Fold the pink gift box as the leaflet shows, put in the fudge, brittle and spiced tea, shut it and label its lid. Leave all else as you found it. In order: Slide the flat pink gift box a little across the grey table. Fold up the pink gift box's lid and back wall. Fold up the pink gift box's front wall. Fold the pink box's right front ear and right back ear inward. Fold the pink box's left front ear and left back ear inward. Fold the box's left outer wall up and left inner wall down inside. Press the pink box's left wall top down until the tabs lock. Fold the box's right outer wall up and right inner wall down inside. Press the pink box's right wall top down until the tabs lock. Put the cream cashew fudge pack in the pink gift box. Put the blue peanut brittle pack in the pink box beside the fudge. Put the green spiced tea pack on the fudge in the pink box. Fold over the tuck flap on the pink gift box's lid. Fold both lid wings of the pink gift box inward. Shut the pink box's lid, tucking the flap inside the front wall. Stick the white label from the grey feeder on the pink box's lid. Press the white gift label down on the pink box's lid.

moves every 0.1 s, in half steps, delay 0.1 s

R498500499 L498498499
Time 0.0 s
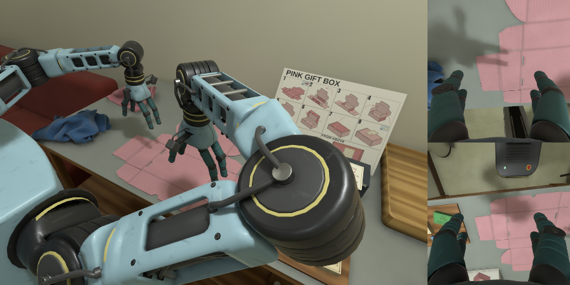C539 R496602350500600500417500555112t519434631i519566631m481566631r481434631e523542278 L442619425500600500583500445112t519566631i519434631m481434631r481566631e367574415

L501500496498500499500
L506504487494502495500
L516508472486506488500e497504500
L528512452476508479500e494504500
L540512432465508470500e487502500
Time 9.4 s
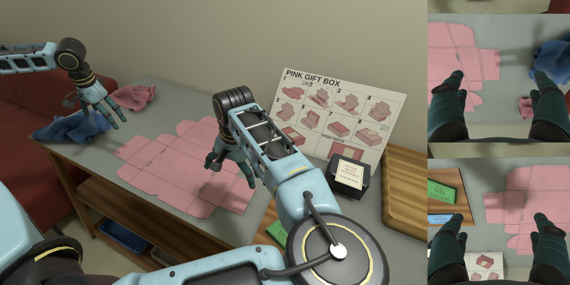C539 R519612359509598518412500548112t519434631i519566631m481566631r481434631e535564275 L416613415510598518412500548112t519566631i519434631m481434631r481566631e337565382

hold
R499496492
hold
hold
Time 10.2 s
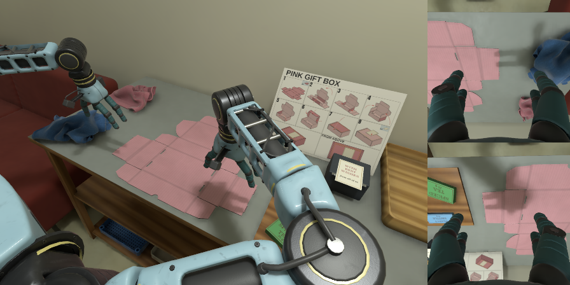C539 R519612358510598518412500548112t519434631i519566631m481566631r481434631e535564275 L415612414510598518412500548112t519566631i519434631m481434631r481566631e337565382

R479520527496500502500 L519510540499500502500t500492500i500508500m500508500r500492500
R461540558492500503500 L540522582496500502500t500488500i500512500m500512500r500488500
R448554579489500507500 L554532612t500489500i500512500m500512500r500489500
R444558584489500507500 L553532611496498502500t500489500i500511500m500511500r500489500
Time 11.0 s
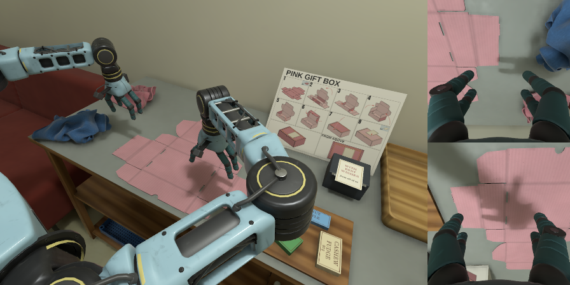C539 R505627380504600506412500548112t519434631i519566631m481566631r481434631e524567305 L426618435508599514412500547073t519544631i519455631m481455631r481545631e355567388

R444556581492500506500 Lt500496500i500504500m500504500r500496500
R448558576493498505500 Lt500499500i500501500m500501500r500500499
R464560551496498502500 Lt500494499i500509499m500509499r500493499
R482558521500500500500 Lt500499500i500503500m500503500r500498500
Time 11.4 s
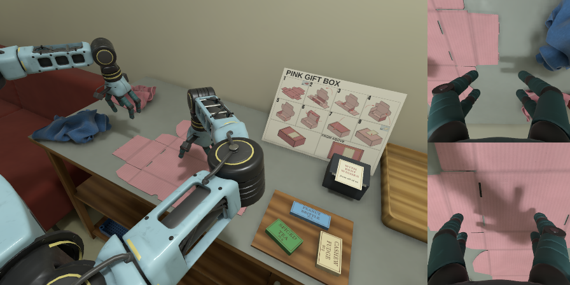C539 R495638394500600500412500547112t519434631i519566631m481566631r481434631e510575320 L426618435508599515412500547064t519539631i519459631m481459631r481540631e355566388

R495550503 Lt500495499i500508499m500508499r500491499
R500540497 Lt500502500i500499500m500499500r500501500
R501530498
R501524498
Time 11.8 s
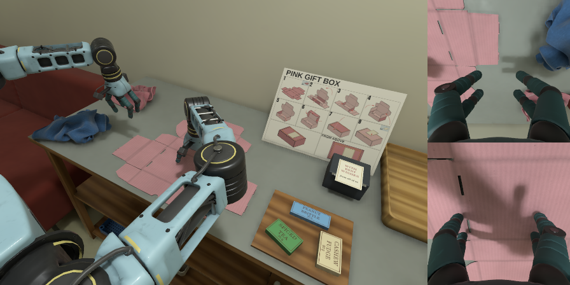C539 R494646396500600500412500548112t519434631i519566631m481566631r481434631e508579321 L426618435508598515412500547056t519536631i519464631m481464631r481535631e355566388

R501516498
hold
hold
hold
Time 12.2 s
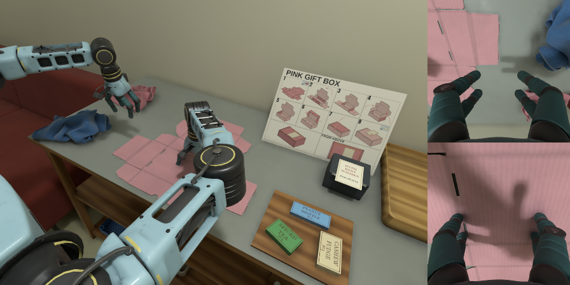C539 R494649396500600500412500548112t519434631i519566631m481566631r481434631e508580321 L426618435508598515412500547060t519538631i519463631m481462631r481537631e355566388

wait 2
R500506497
R497508495
R477508480e507494495
R453506465e512490492 Le503498500
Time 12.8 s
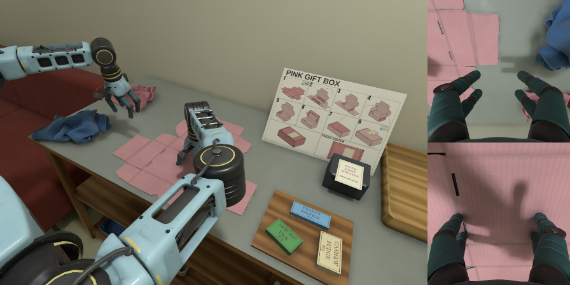C539 R493649396500600501412500548112t518433631i519566631m481566631r481433631e509580321 L426618435508598515412500547060t519538631i519462631m481462631r481537631e355566388

R434506454t500502501e512488492
R431506454r500502501
R452506467
Rt501503501i500498501r500503501
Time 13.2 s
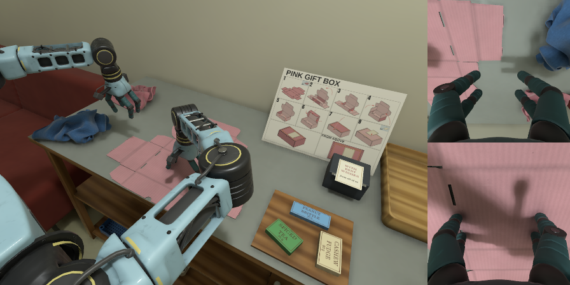C539 R483649389501600501412500548112t518432631i519567631m481567631r481432630e511577319 L426618435508598515412500547060t519538631i519462631m481462631r481537631e355566388

hold
Rt501503501m500499501r500503501
hold
R492506493t500503501
R470506480499496502500i500497501
